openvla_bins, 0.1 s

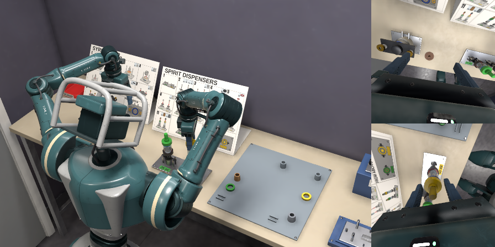R 21 72 1699, 7 78 62, -16 63 -76, 53. L -284 -109 1862, 7 78 62, 85 28 -45, 110. Base. Camera 2175, -7 -78 -62

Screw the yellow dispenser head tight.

128 128 128 125 95 101 123 128 128 128 128 128 128 255 128 128 128
